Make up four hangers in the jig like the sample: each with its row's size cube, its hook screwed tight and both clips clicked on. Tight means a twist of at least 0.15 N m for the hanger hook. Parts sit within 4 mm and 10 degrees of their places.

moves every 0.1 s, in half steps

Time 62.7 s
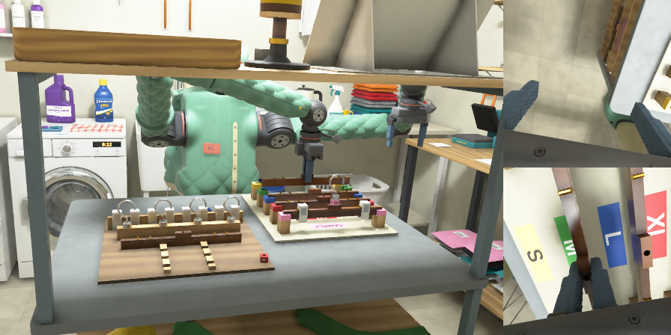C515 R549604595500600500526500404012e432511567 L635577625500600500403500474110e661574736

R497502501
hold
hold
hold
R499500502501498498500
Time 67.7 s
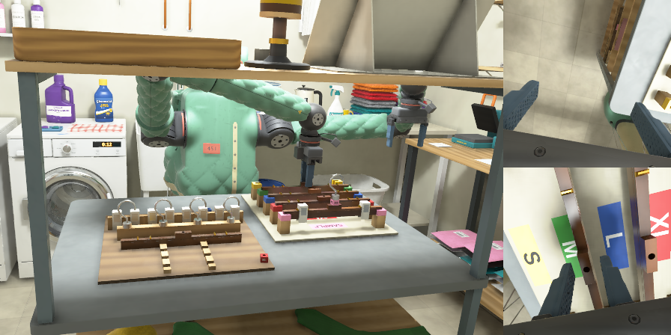C515 R549605595500600500526500403032e431512567 L635577626500600500403500474110e661574737

R455428458e444486499
R435446438e430498492
R425468428e423512486
R421486422e422522485
R420494421e423524486
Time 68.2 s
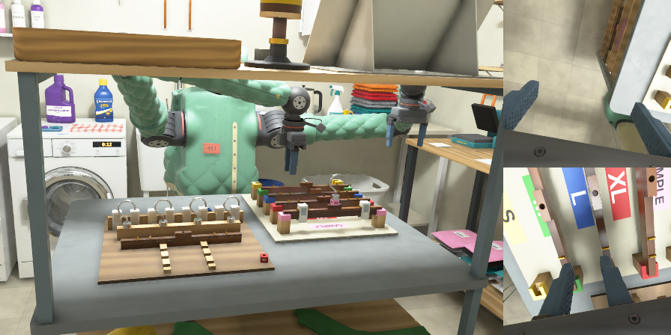C515 R532593578500600500526500404032e409511565 L635577626500600500403500474110e661574737

R421496424e427526488
R421496424e428526491
R419498423e430528495
R420496421e432528496
R422496425e437526498
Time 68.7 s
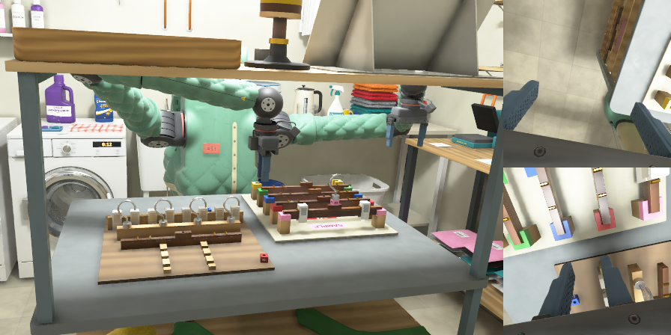C515 R511593556500600500526500404032e386517565 L635577626500600500404500474110e661574737

R420496421e439526499
R420498421e443528501
R421498424e447528501
R419498423e451528503
R422498425e458526502
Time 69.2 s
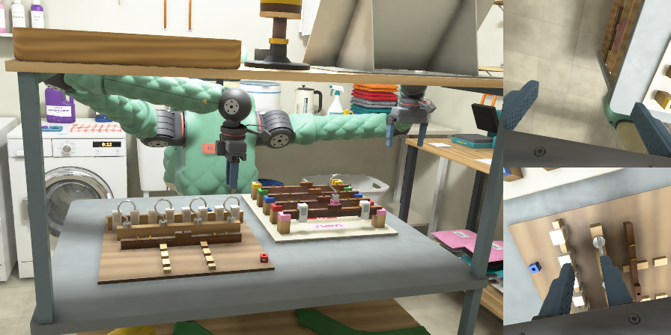C515 R489593535500600500526500404032e367523567 L635577626500600500403500474110e661574737

R421502422e458530502
R422510425e466530500
R424524426e469532499
R431540434e476538494
R444560448e483542489
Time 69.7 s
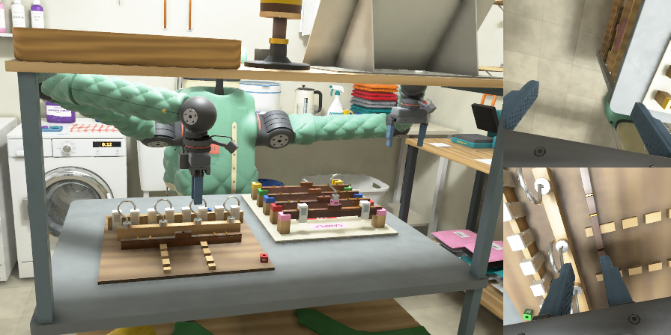C515 R469598514500600500526500404032e354532568 L635577626500600500403500474110e661575737

R461572463e494542486
R480568482e503532486
R491558495
R497540501
R496530503
